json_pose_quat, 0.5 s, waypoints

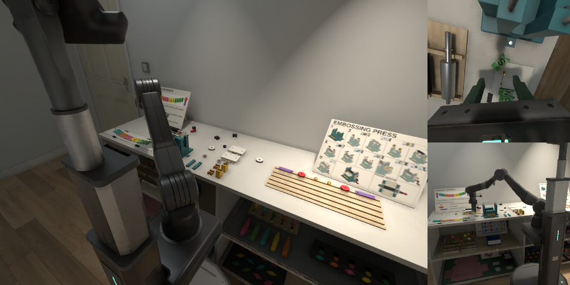R 475 540 75, 0 0 -100, -96 -28 0, 58. Base. Camera -311 -365 654, 75 45 -49, 52 -85 1
{"arm": {"position": [0.475, 0.540, 0.075], "rotation": [0.001, 0.799, -0.601, -0.001], "gripper": 0.058}, "base": [0.000, 0.000, 0.000]}

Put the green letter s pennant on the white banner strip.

{"arm": {"position": [0.475, 0.522, 0.056], "rotation": [-0.001, 0.942, -0.334, -0.002]}}
